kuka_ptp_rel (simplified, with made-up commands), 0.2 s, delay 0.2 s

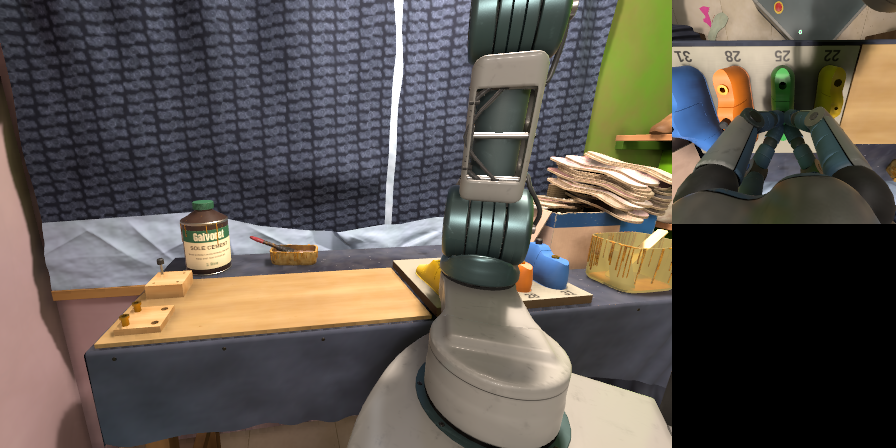R joints 76 6 -22 136 0 66 -77, 132 -369 118, 0 0 -100, 100 -7 0, 3, tips 0 -10 159, 12 0 159, 0 12 158, -12 0 159. Torso joints 447. Base. Camera 55 339 324, 51 -82 -25, -85 -53 1

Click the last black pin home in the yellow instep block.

PTP_REL {A1 -6.01, A2 -0.40, A3 -0.61, A4 -0.54, A5 -0.03, A6 1.14, A7 6.44}
GRIP(26.4)
SET_middle({middle_x 0.0, middle_y -0.9, middle_z -0.6})
